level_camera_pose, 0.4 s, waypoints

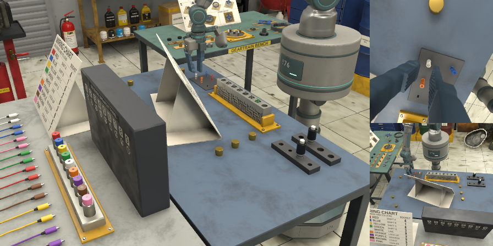R 49 671 1657, 1 100 0, 88 -1 48, 22. Base. Camera 726, -1 50 87, 100 2 0
R512668664501600500588499548022 B500500500

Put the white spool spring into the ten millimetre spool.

R512676664501600500588499548022
